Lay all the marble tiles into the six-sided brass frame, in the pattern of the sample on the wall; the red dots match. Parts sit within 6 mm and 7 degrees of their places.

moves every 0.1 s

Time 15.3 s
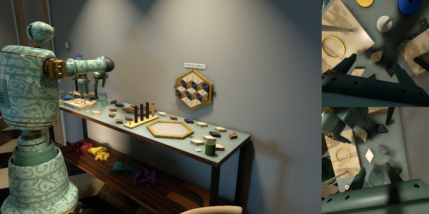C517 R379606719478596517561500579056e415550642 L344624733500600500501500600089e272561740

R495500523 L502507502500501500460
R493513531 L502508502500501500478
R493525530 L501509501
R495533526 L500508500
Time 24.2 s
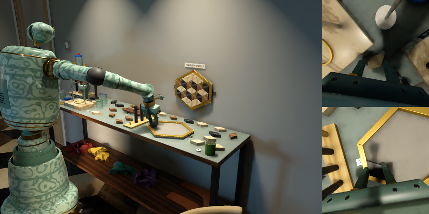C517 R491633588517596521577500436037e423553544 L345635734500600500503500600048e274568739

R499501499
hold
hold
R500500500500500500510 L500500500500500500481
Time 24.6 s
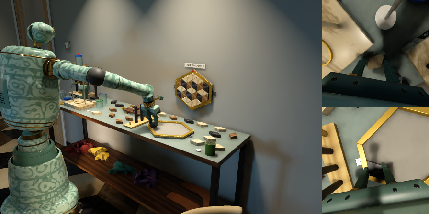C517 R491633588517596521577500436037e423553544 L345636734500600500503500600045e274568739

R500499500500500500508
hold
hold
R500498500 L500498500
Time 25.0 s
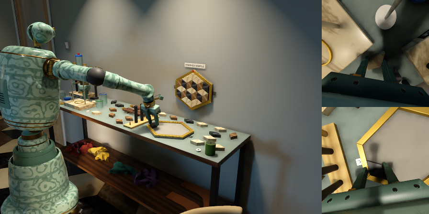C517 R491633588517596521577500436045e423553544 L345636734500600500503500600037e274568739

R500490500499502500500 L499491500
R499480500499504501500 L499482499500501500500
R498468500499506502503 L499474499
R497459502498507502500 L498468500500502500500
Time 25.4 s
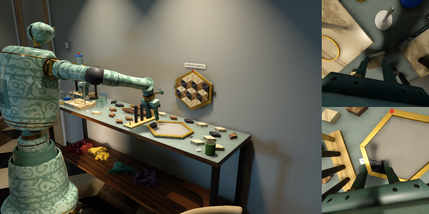C517 R491622588517597518572500430048e422552542 L345627734500600500504500600037e273564740

R491456507498507502500 L497463500
R485458514498507502500 L496460500500501500500
R477468524498508503500 L495459500500502500500
R471478531498508503500 L495458501
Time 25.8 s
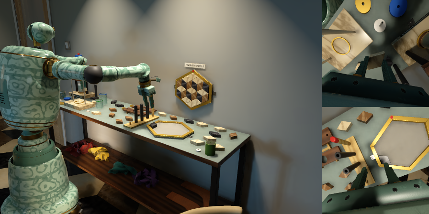C517 R485607594516598514564500423048e420550540 L343611734501600500507500600037e271554741

R467486535498507503500 L495458501500502501500
R466492536498507503500 L494458501500502501500
R465495537498507503500 L493457501500502500500
R465496536498507503500 L493458501
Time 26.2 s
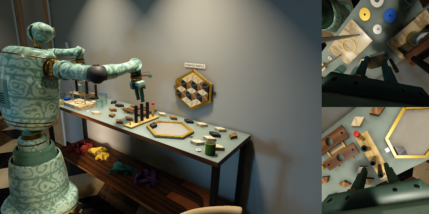C517 R468602612514599508554500416048e423550544 L340590735500600500510500600037e269543741

R464497537499507503500 L492457501500502500500
R465497537499507503500 L492458501
R465498536499508503500e514500525 L492460501500502500500
R465499537499508503500e514498529 L492461501
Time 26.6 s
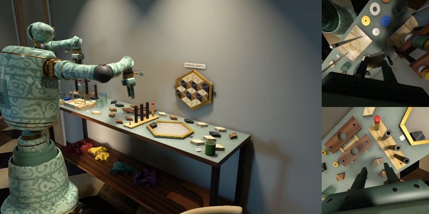C517 R453601628511599505543500410048e429551554 L337572735501600500513500599037e266531739

R466498536499507503500 L492465501500501501500
R466499536499507503500 L493469500500502501500
R465500536499507503500 L495474500
R464499537499507503500 L496481500500501500500
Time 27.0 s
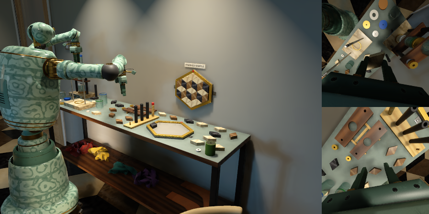C517 R437601645507600502533500406048e434551569 L335559736500600500514500599037e264523736

R465499537499507503500 L498490500
R465500536499508503500 L499496500
R465500536500508503500
R465500537500507503500
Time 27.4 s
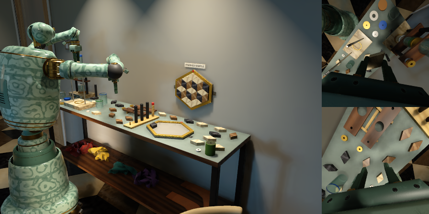C517 R421601661503600500522500402048e437553588 L334558736500600500515500599037e264521736

R465500537500507503500
R465500537500507503500
R465500537500507503500
R465501536500508503500
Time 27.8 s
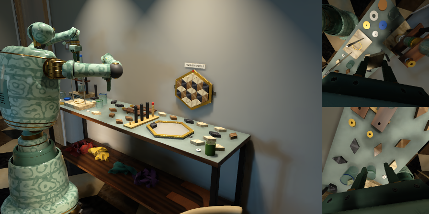C517 R406602678498600499510499401048e434555608 L334558736500600500515500599037e264521736

R465501536501508503500
R465501537501507503500
R465502537500507503500
R465503537501507503500
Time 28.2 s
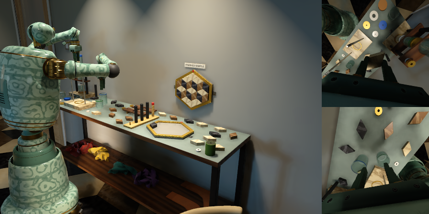C517 R392603692494600499500499400048e425558627 L334558736500600500515500599037e264521736

R466503536501507503500
R466505536501507503500
R466508536501508502500
R468512535501508502500
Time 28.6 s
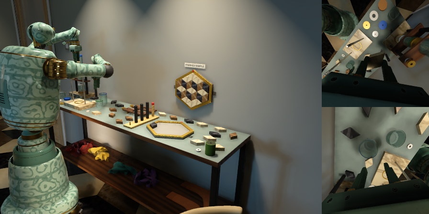C517 R375606710490599500487499401048e413560643 L334558736500600500515500599037e264521736

R471522531502507503500
R477531525502507503500
R487538516502508503500
R495539507502508502500
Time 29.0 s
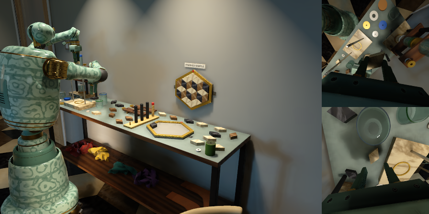C517 R366620719485599503476499403048e401569651 L334558736500600500515500599037e264521736

R499532502502507502500
R500524500501505502500
R501512500501503501500
hold
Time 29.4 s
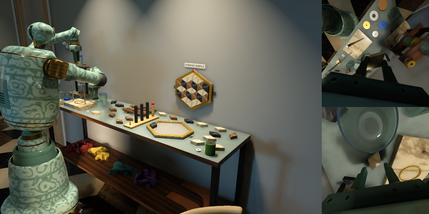C517 R365629720483598505469500405048e400576649 L334558736500600500515500599037e264521736

hold
hold
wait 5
R501506499500501500500
R502512499
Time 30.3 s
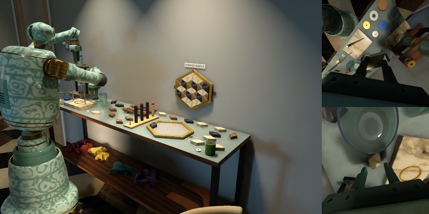C517 R366629720483598506469500405048e400577649 L334558736500600500515500599037e264521736

R501513499
R500512499
R500508499 L499499499
R500505500e496506499
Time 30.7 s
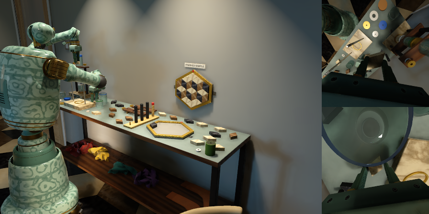C517 R366635720483598506468500405048e399580648 L334558736500600500515500599037e264521736

R500503500
R499502499
hold
hold
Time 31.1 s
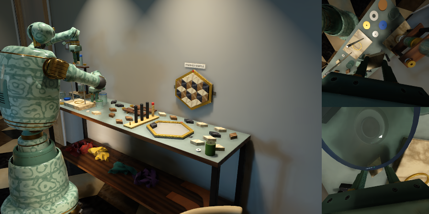C517 R366636720483598506468500405048e398581648 L334558736500600500515500599037e264521736

R500499500500500500481
hold
hold
hold
R500498499
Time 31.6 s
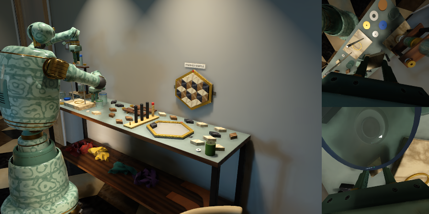C517 R366636720483598506468500405037e398581648 L334558736500600500515500599037e264521736

R500490499
R500479500500500500490
R500467500
R499458499
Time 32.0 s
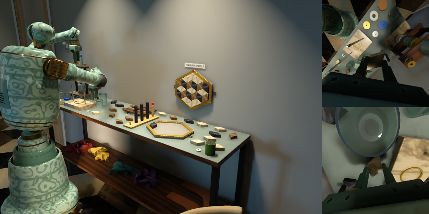C517 R366628720483598506468500405037e400577648 L334558736500600500515500599037e264521736

R500452498
R501451496
R503451493
R506453488
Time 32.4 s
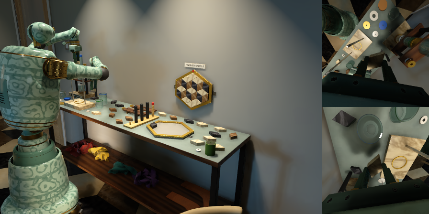C517 R367609719484598506468500405037e404565649 L334558736500600500515500599037e264521736

R510458479
R513466470
R516476463
R517484457
